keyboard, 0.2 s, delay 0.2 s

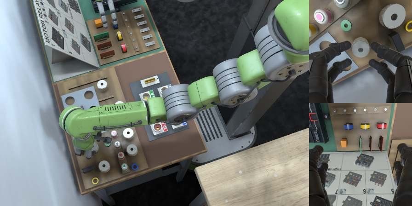R -178 1053 805, 0 100 0, 33 0 -94, 126, tips 18 -74 147, 18 74 147, -18 74 147, -18 -74 147. L -217 1189 319, 1 100 0, -27 0 -96, 33, tips 18 25 147, 18 -24 147, -18 -25 146, -18 25 146. Base. Camera 1261, 1 93 37, 100 -1 0

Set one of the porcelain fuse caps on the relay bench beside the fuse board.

L> f9
